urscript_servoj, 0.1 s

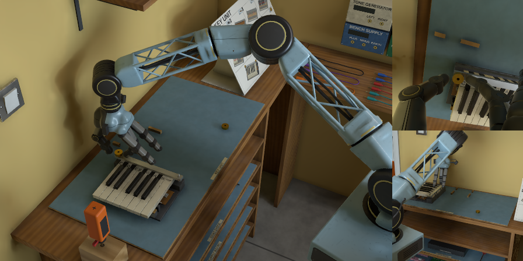R joints 7 60 54 71 -48 72 -158, 833 287 86, 0 0 -100, -91 -43 0, 34, tips 0 -30 176, 30 125 157, 0 27 178, -30 125 157. Torso joints 445. Camera -124 1021 1223, 49 -57 -67, -76 -65 0
servoj([0.1180, 1.0411, 0.9504, 1.2314, -0.8295, 1.2653, -2.7621])
rq_move(197)
set_thumb([0.000, -0.030, 0.176])
set_index([0.030, 0.125, 0.157])
set_middle([0.000, 0.027, 0.178])
set_ring([-0.030, 0.125, 0.157])
set_torso([0.445])

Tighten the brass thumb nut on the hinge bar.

servoj([0.1185, 1.0394, 0.9489, 1.2331, -0.8280, 1.2634, -2.7533])
set_ring([-0.030, 0.124, 0.158])
